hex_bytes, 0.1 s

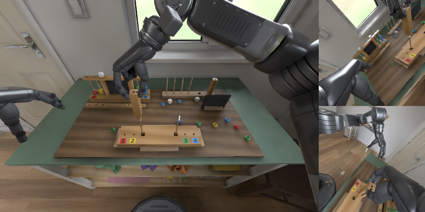R -73 212 252, 1 99 -13, -100 0 -5, 18, tips 14 30 124, 23 64 125, 7 64 126, -10 43 56, -22 42 51. L -332 264 195, 0 100 0, -26 0 -97, 96, tips 15 12 123, 21 -106 124, 4 -106 125, -13 -107 122, -28 -104 102. Base. Head 0 37. Camera 487, 0 72 69, 100 0 0

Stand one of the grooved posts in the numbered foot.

7E17FC8BD800800800F67800800800800800800800800800800800800800800800800800800800800800000800800800800800800800800800800800800800800800800800800800800
